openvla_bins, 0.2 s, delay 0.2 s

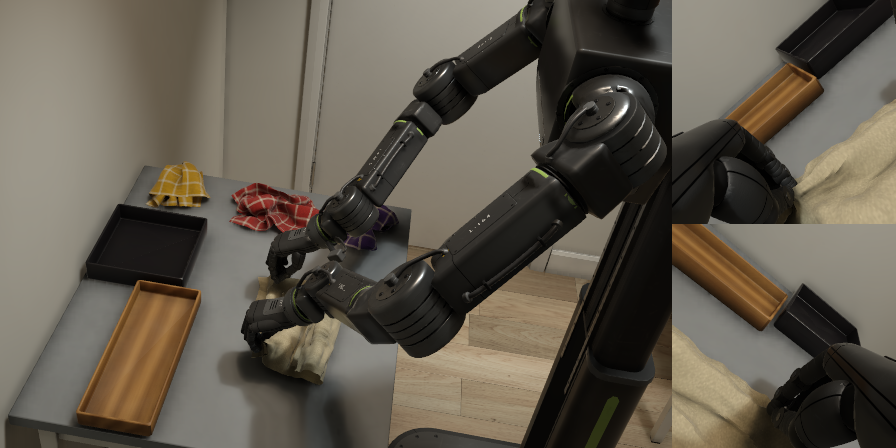R -99 100 1551, -19 79 58, -97 -25 3, 0, tips 13 44 100, 18 48 105, 3 44 104, -11 41 102, -23 44 92. L -125 194 1435, -17 71 68, 97 25 -3, 0, tips 11 -43 100, 15 -49 106, 3 -45 104, -11 -41 102, -23 -43 92. Base. Camera 1111, 11 -77 -63

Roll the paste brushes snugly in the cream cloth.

128 128 128 128 128 128 0 128 131 127 128 127 127 128 128 128 128 128 128 128 129 128 128 128 128 128 128 128 0 128 128 128 128 128 128 128 128 128 128 128 128 128 128 128 128 128 128
